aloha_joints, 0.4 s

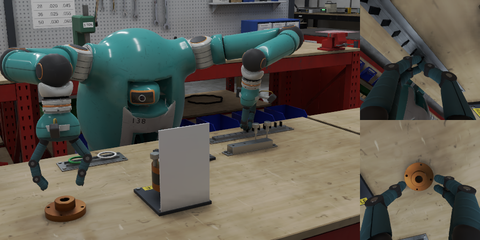R joints 105 70 -73 58 -89 86 -63, 650 -428 937, 14 -5 -99, -26 -96 1, 58, tips 0 -38 145, 12 37 146, -12 37 146. L joints 104 81 -77 124 -72 92 20, 361 246 894, -27 8 -96, 67 -71 -24, 0, tips 0 5 144, 12 -5 146, -12 -3 145. Torso joints 406. Base. Camera 1627 -632 1320, -86 43 -26, 45 89 -2
[1.816, 1.414, -1.351, 2.159, -1.249, 1.608, 0.345, 0.00, 0.000, 0.005, 0.144, 0.012, -0.005, 0.146, -0.012, -0.003, 0.145, 1.830, 1.230, -1.269, 1.010, -1.546, 1.509, -1.105, 0.46, 0.000, -0.038, 0.145, 0.012, 0.037, 0.146, -0.012, 0.037, 0.146, 0.406, 0.000, 0.000, 0.000]

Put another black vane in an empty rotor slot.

[2.001, 1.261, -1.320, 2.071, -1.111, 1.730, 0.391, 0.00, 0.000, -0.005, 0.140, 0.012, 0.005, 0.142, -0.012, 0.003, 0.142, 1.838, 1.234, -1.267, 1.012, -1.547, 1.514, -1.105, 0.46, 0.000, -0.038, 0.145, 0.012, 0.036, 0.147, -0.012, 0.037, 0.146, 0.404, 0.000, 0.000, 0.000]
